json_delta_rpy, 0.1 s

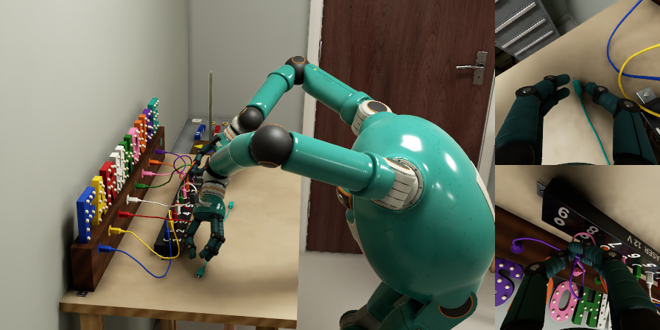R 613 -164 926, 69 7 -72, -45 83 -35, 0, tips 0 -9 145, 12 -5 141, -12 11 146. L 530 292 902, 11 70 -71, 85 -43 -29, 22, tips 0 20 145, 12 -19 147, -12 -19 147. Base. Camera 308 1719 1744, 7 -92 -39, -100 -9 3

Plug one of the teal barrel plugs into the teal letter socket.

{}
